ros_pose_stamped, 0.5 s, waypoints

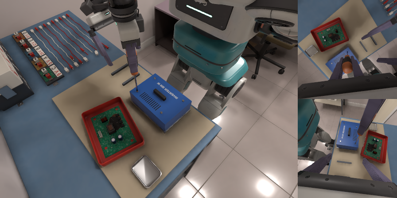R 351 -170 172, 0 50 -87, 100 0 0, 127. L 394 -52 223, 1 0 -100, -47 -88 0, 29. Base. Camera 615 302 614, -35 -45 -82, -74 67 -5
right_pose: {position: {x: 0.3508, y: -0.1701, z: 0.1719}, orientation: {x: -0.683, y: -0.683, z: -0.183, w: 0.183}}
right_gripper: {position: 0.1273}
left_pose: {position: {x: 0.3938, y: -0.0518, z: 0.2232}, orientation: {x: 0.970, y: -0.242, z: 0.003, w: 0.001}}
left_gripper: {position: 0.0288}
base: {forward: 0.0000, left: 0.0000, turn_left: 0.000}

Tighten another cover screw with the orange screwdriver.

right_pose: {position: {x: 0.3508, y: -0.1698, z: 0.1714}, orientation: {x: -0.683, y: -0.683, z: -0.183, w: 0.184}}
left_pose: {position: {x: 0.3943, y: -0.0511, z: 0.2204}, orientation: {x: 0.712, y: -0.702, z: 0.004, w: -0.001}}
left_gripper: {position: 0.0001}
base: {forward: 0.0001, left: 0.0004, turn_left: 0.000}
